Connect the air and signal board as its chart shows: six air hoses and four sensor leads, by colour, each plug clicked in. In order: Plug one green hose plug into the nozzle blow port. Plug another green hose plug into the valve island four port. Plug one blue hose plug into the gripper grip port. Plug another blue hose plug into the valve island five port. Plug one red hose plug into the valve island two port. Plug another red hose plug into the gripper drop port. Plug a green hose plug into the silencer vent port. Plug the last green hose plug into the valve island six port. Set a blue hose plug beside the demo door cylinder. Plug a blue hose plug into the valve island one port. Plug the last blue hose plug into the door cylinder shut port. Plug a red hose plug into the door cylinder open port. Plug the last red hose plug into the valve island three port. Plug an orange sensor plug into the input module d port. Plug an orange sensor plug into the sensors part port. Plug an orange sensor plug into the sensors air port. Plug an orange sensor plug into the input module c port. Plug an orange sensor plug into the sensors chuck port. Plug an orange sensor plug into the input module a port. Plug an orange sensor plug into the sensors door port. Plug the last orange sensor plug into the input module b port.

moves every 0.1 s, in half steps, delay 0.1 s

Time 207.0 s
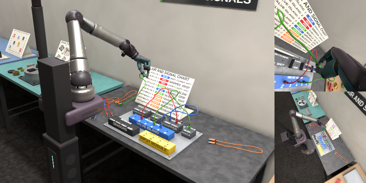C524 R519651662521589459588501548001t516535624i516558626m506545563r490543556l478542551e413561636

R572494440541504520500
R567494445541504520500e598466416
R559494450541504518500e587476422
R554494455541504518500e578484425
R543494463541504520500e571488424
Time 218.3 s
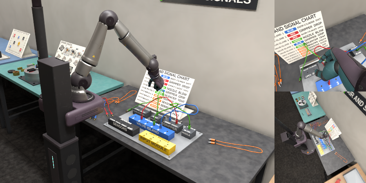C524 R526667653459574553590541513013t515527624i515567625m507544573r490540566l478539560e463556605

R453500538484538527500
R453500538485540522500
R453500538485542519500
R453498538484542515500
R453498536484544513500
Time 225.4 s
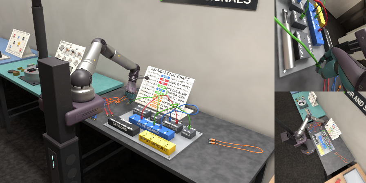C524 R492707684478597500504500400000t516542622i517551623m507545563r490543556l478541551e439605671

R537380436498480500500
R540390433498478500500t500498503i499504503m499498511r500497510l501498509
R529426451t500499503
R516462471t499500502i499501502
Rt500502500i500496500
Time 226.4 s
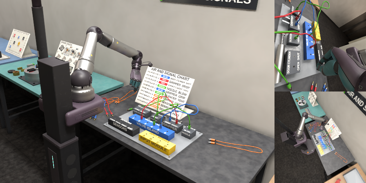C524 R500682671478597496519500402000t514544624i517552626m506543571r490540563l479539557e435587663

Rt502500498i501498498m500500501r500500501l500500501
Rt501488500i498510500m500500503
Rt500483501i498516501m500500504r500500502
Rt500485501i498514501m500500503r500500502l500500502
Rr500500502
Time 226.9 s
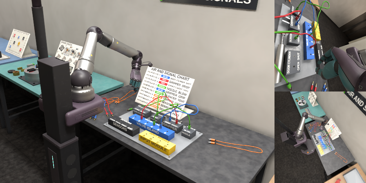C524 R500682671478597496519500402008t515530624i516564626m506543573r490540564l479540557e435587663

Rt500498500i499502500r500500502l500500502
hold
R499500496500502500500
R495502495496508501500t500501500
R489504492494516501500
R482506489490526502500
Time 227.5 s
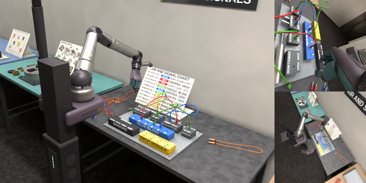C524 R499682671478597496517500401015t515526624i515568626m506543574r490540566l479540559e435587663

R478508487488530502500
R478508487488530502500
R480506491490526503500
R487504492494520503500
R491502493496514503500
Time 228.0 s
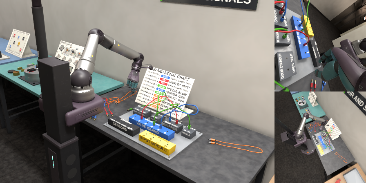C524 R495683669476597493498492400014t515527624i515568626m506543574r490540566l479540559e437591665

hold
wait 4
R499500496
R501500494
hold
hold
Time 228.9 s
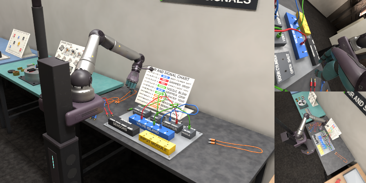C524 R494684668474596493492490401014t515527624i515568626m506543574r490540566l479540559e438592665

hold
hold
B502502500
B511507500
R500500498 B525516500
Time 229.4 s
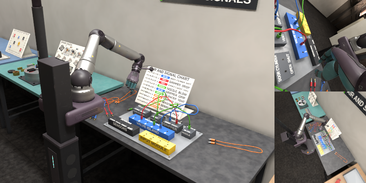C524 R494684669474596493492490401014t515527624i515568626m506543574r490540566l479540559e438592666

B536523500
B540526500
B536524500
B526517500
B511508500
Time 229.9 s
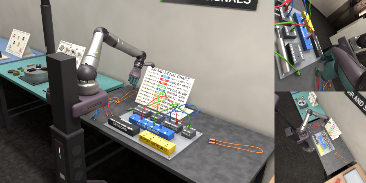C524 R498685691474596492492490401014t515527624i515568626m506543574r490540566l479540559e442592686

hold
hold
hold
hold
hold
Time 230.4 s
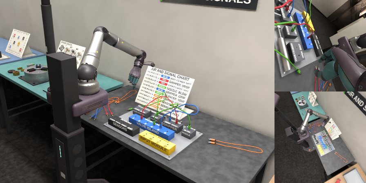C524 R498684692474596493492490401014t515527624i515568626m506543574r490540566l479540559e442592689

hold
hold
R495500495498506500500
R491504493496512503500
R484516490492522503500
R482532489490526503500
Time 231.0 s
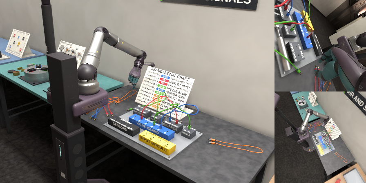C524 R497684692474596492489489401014t515527624i515568626m506543574r490540566l479540559e442592690

R482566491490526503500
R487596492492522503500
R491610493495516505500
R495608495
R497594496
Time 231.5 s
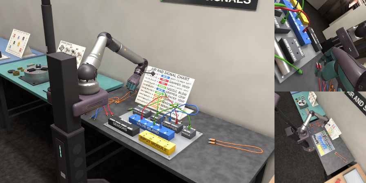C524 R494699691470595491473482405014t515527624i515568626m506543574r490540566l479540559e448603693

R499578496500502500500
R499558496
R501540496
R500522498
R500510498
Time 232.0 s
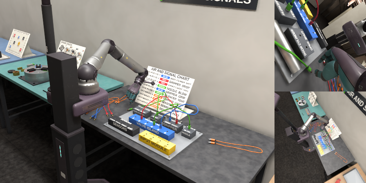C524 R493715690469595491472481406014t515527624i515568626m506543574r490540566l479540559e452614696

hold
hold
hold
R501512496503500506500t500501500i500497499
R501526496506500511500t501507499i501492498m500500498r500500498l500500499
R503540495509500519500t500502500i500497500m501500500r500501500l500499500
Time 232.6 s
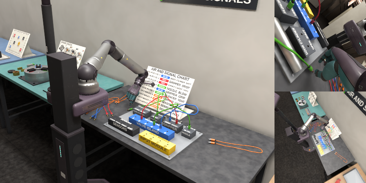C524 R493717690468594491472482406013t515527624i515567626m506543574r490540566l479540559e453615696

R503544495511500521500t501507499i501494499m500500498r500500498l500500499
R503542495508500515500t500497501i499504501m500500501r500500501l501500501
R501536496t500498501
R500526498
R500516498
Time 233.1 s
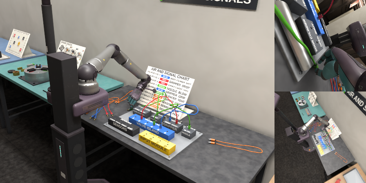C524 R494725690458591496474484405009t515530624i515565626m506543574r490540566l479539560e460622695

R500508498
hold
hold
Rt500506500i501495500
hold
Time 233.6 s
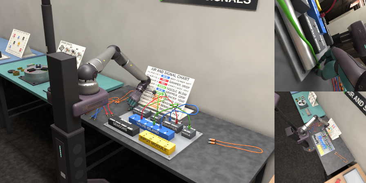C524 R493727690458591496474484405010t515529625i515566626m506543574r490540566l479539560e461623695

Rt500506500i501495500
Rt500505500i501495500
Rt500500499i500496500
Rt500506498i501492498r500500499l500500499
Rt501513496i502486495m500500497r500500497l500500497
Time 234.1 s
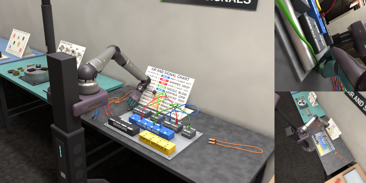C524 R493727690458591496474484405003t515534625i515562627m506543574r490540566l479539560e461623695

Rt501513496i502488495
Rt501508497i501493497m500500497r500500497l501500497
Rm500500497r500500497
Rt501507498i501492498m500500497r500500497l500500498
Rm500500497r500500497l500500498
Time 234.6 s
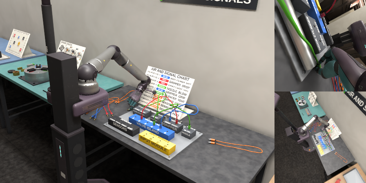C524 R494727690458591496474484405002t515535624i515561625m507544570r490540561l479539556e461623695

hold
Rt501508498m500500497r500501498l500501498
R500496498t501510497i502490497m500500497
R500478498t501512496i502488496m500500497r500501498l500501498
R499454496m500501498
R501420494t502512496i502487496m500501498r499501498l500501499
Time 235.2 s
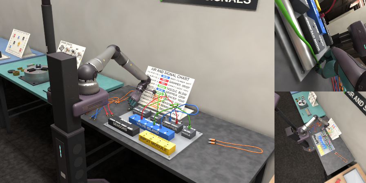C524 R494726690458591496474484405002t515536624i516560626m507544565r490541558l479541552e461623695

R504394489500496500500l500501499e475428494
R513374478498492500500r499501499e472418488
R519368465498486502500t501512496r500502499e474420486
R527370451496480503500t501515495i502485494e475420480
R533376440494474503500t502518494i503482493
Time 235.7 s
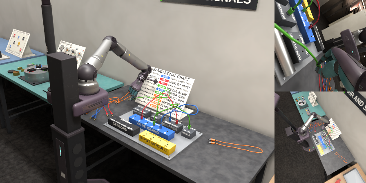C524 R496702686458590494479484404002t515536624i516560626m507545563r490543556l478542551e455607693

R538382429492468501500t502520492i503480492
R541386425490464502500t503523491i504478491
R543390421488462500500t503525489i504475489
R544392420486460500500t503526489i503474488
R544392420486458500500t505525489
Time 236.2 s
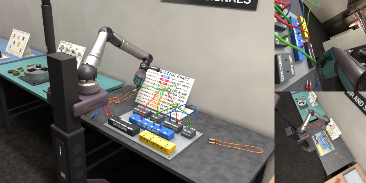C524 R504678671460589479502478402000t513538623i521560626m507545563r490543556l478542551e450592687

R544396418486458500500t508524490
R546408414486456498500
R547426410483454496500
R549452408485452496500
R551476407485452496500
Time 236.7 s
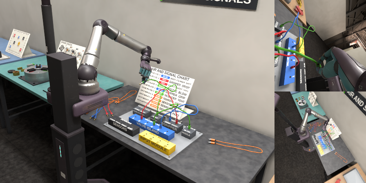C524 R514658653470586459532469411001t514537624i518560626m507545563r490543556l478542551e443579680

R552492403487452496500t508525489
R554498401489450494500
R553500399491450493500
R555502395493450495500
R556502392495450497500
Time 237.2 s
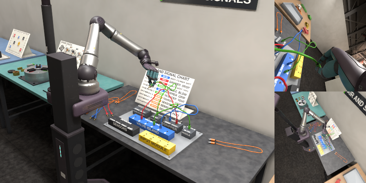C524 R526656632490583445559460430001t517536624i518560626m507545563r490543556l478542551e439574677

R560502388499450496500
R559502386502450498500
R561502381506452497500
R561500379516456496500
R557500380525462492500
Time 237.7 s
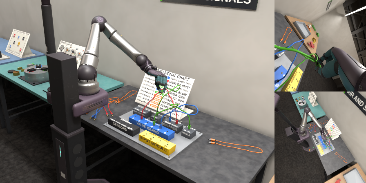C524 R539656608511583445579460454001t518536624i518560626m507545563r490543556l478542551e442573675

R547500396535472489500e593566528
R536498416540482486500e594548508
R525496441546490485500e579508474
R516494457549496487500e561470446
R506496473549498489500e537444426
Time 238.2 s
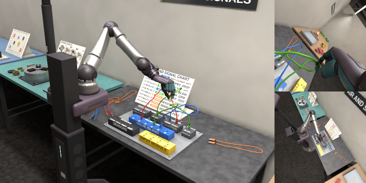C524 R548657591525592471583464457001t518536624i518560626m507545563r490543556l478542551e459581677

R498496486549496490500t503519493i501481492m500500499e522432416
R490498498549496492500t502511497i499488496e506428410
R484498504548494495500t503513496i501487496e500430409
R481498509548494497500t502513496i502489496e498436407
R479498509548492499500e501446411
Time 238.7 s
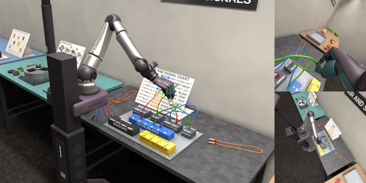C524 R548657590531595505583476449002t518535625i516560626m507545562r490543556l478542551e464568660

R479500509548490499500t501513496e505460416
R477500510548488497500t501515494i502486495e515472425
R477500512548488497500t501513495i502488496e524484432
R477504512548488495500t500515495i502485495
R478518514547488491500t501517494i503483494
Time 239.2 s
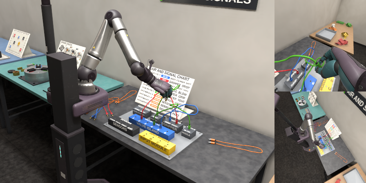C524 R543657594531586540586492450002t518536624i516560625m507545562r490543556l478542551e466560643

R476538514547488489500t500515495i502485495
R479572511543490487500t501517494i503483494
R483604509539492488500t501520492i503480492e643596440
R488630504529496490500t501517494i503483494e647620441
R492640501519498493500t501520492i504480492e631630446
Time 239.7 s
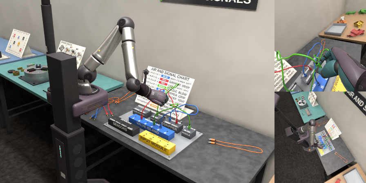C524 R540669598533567566590500456001t518536624i515560625m507545562r490543556l478542551e484568632

R496642499509500495500t501522491i504478491e610632453
R496640499t501525490i504475489e589628460
R500634500t501525489i504474488e572624467
R504622499e557612473
R524590500
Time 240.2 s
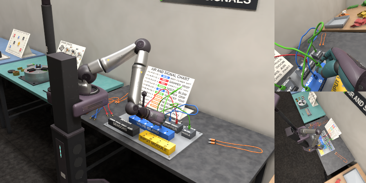C524 R540699598534562570590500456001t517537624i516560625m507545562r490543556l478542551e507595621

R542556500
R549526501
R540510500
R524502500
R510498500t501518493i503480492
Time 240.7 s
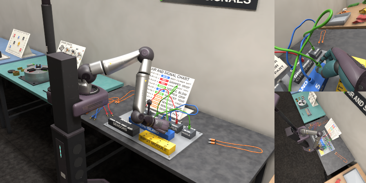C524 R548709598534562570590500456001t516537624i516560625m507545562r490543556l478542551e512606619

Rt500511497i502487496
hold
Rt501512496
Ri502488496
hold
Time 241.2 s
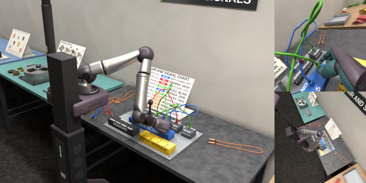C524 R549709598534562570590500456002t515535624i516560626m507545562r490543556l478542551e512606620

hold
R496498501
hold
hold
R496500501
hold
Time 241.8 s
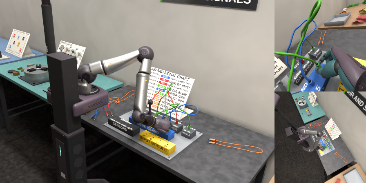C524 R549708598534562570590500456002t515535624i516560626m507545562r490543556l478542551e512606620

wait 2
R498498500
hold
R498498502
R497498507
R498500510
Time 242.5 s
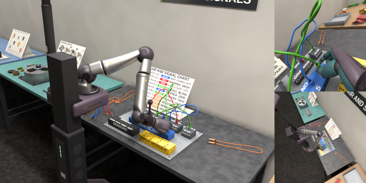C524 R548709599534562570590500456002t515535624i516560626m507545562r490543556l478542551e512606620

R498502510
R499506506
R498508502
R498508500
R498508498
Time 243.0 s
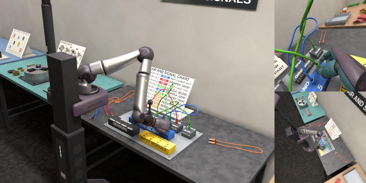C524 R548710600534562570590500456002t515535624i516560626m507545562r490543556l478542551e512606621

R498508498
hold
hold
Rt502515495i502486495m500500501
Rt502517494i502483494
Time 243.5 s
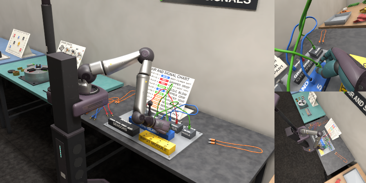C524 R549711600535562570590500456002t516535624i516560626m507545562r490543556l478542551e513608620

Rt503520492i503481492
Rt503524490i504478490
R498502498t504532485i506469485
R497502494t505533483i507468483
R497502492
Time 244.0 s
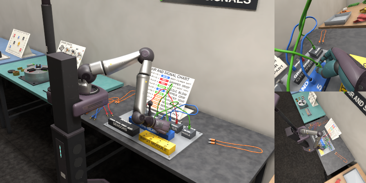C524 R549711600535562570590500456001t516536624i516559625m507545563r490543556l478542551e513608620

R497502490
R495506493
R495512495
R493516497
R492520499
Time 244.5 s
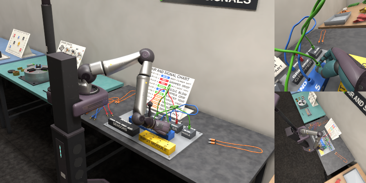C524 R549712599535562570590500456000t518537624i516560625m507545563r490543556l478542551e513609619

R490520502t502532484i507467483
R488522502
R488524504
R488524504
R490522503
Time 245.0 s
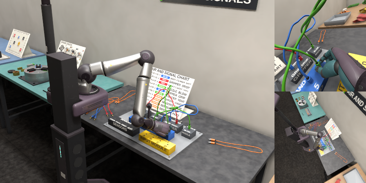C524 R548714599536561570590498456000t520537624i516560625m507545563r490543556l478542551e514611618

hold
R494510503
R494504503e500500510
R494502503
R494502503
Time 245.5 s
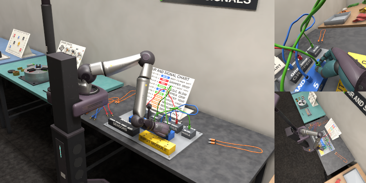C524 R548714599535562570590499456000t519538624i516560625m507545563r490543556l478542551e514612618

hold
hold
R496498501
R498494500
R498494500
hold
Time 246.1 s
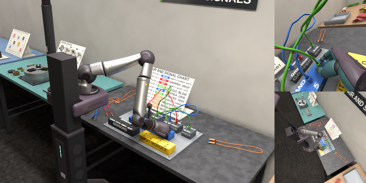C524 R548714599535562570590500456000t518537624i515560625m507545563r490543556l478542551e514611619

hold
Rt502525489i505474488
Rt501509497i502491497
Rt500499500i500501500
Rt500497500i499503500
Rt500495500i499504500
Rt499491500i500505500m500498503r500498504l500498504
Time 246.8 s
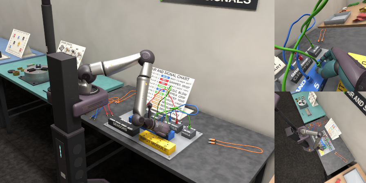C524 R548714599534562570590500456005t517535624i515564626m507545563r490543556l478542551e514611619

Rt498493500i500503499m500497505r500499503l500499503
Ri500500499m500499507r500498506l501498506
R498496498i500499500m500500504r500499504
R492482489m500500503r500500504l501499504
R486462478m499500502r500500502
